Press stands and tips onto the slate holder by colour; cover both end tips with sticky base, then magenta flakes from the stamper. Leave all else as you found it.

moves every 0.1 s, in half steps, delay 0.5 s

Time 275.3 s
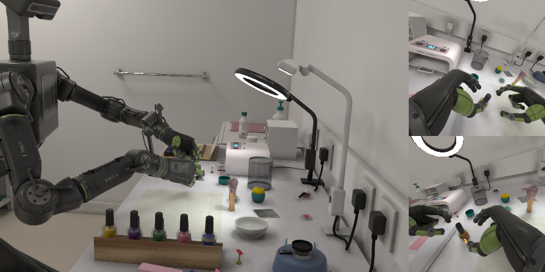C512 R490601570515558580599486491048t515516624i524578625m506578625r490540566l478539559e404593482 L490594592518557420403500477031t515476624i523430625m506430625r490460566l478461560e407569684

R506518534t501511499i500495499m500495499r500500498l501500499 L505516471
R508524542t500505500i500498500m500498500r500500499l501500500 L508522466
R507524541t501512498i500493499m500494499r500501498l500500498 L507520468
R506522538t499495501i500501501m500501501r500500501l500500501 L506518470
R506520534 L505516471
R503510521 L503508484
R498502508 L500502496
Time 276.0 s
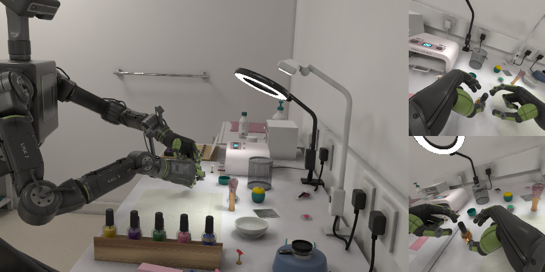C512 R491603574515558580599486491043t515519624i524577625m506577625r490540566l478539559e404595486 L490596589518557420403500478031t515476624i523430625m506430625r490460566l478461560e408570682

Ri500501500 L498498499
hold
Rt500506500i500494500m500495500
Ri500494500
Ri500494500m500495500
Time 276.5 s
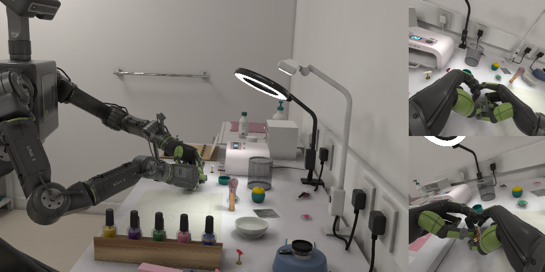C512 R493609583515558580599486491042t515518625i523576626m507576625r490540566l479539559e406599495 L492601582518557420403500477031t515476624i523430625m506430625r490460566l478461560e411575675

Rt500505500i500493500m500494500 Lm500499500
Rt500504500i500493500m500495500
Rt500505500i500493500m500494500 Lm500498500
R497498501501500498500t500500499i500494499m500499500 Lm500497501
Rt501512497i500491498m500495498r500500499l500500499 Lm500496501
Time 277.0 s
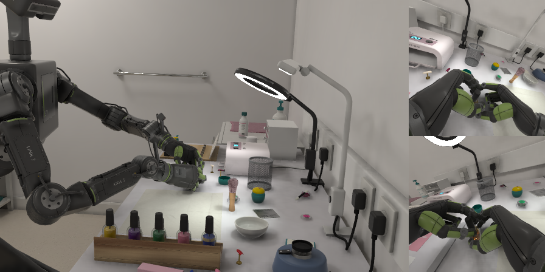C512 R493609583515558580599486491036t515522625i523573626m506573626r490540566l479539559e406599495 L492601582518557420403500477030t515476624i523430625m506431625r490460566l478461560e411575675

Rt502524492i499486495m499490495r500500497l500500497
Rt503533488i498482494m499485493l501500497 Li501499501m501495502
Rt503531488m499486494r500500497
R497500501r500500497l501501498 Lm501494502
R497502501t504530489l500500498
